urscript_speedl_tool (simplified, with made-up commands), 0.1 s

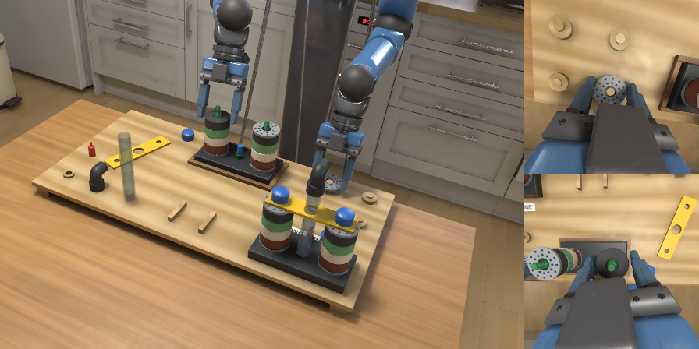R -51 590 991, -11 90 -41, -97 0 24, 66. L 210 683 901, -14 94 -31, -91 0 40, 59. Base. Camera 741, 5 60 80, 100 -8 0

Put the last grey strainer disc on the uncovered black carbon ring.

right: speedl(in_tool([0.000, 0.000, 0.000, 0.00, 0.00, 0.00]), a=5)
right: rq_move(63)
left: speedl(in_tool([0.000, 0.000, 0.000, 0.00, 0.00, 0.00]), a=5)
left: rq_move(117)
set_base([0.000, 0.000, 0.00])
